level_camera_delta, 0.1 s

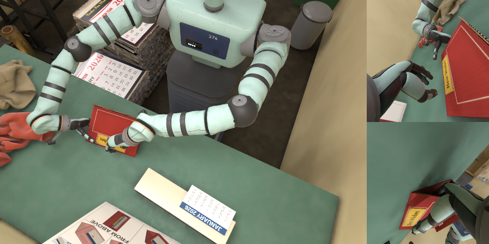R -309 883 371, 84 34 -43, 26 46 85, 40, tips 9 -7 104, 18 42 103, 4 50 105. L -214 837 301, -10 100 0, 98 10 18, 23, tips 11 -21 103, 20 -59 107, 2 -55 106. Base. Camera 904, 2 90 44, 100 -2 0

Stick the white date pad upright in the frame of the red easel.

R498497510497499500501t500499500i500500500m500500500 L537474481496495508509t500505500i499497499m501494500 B500500500
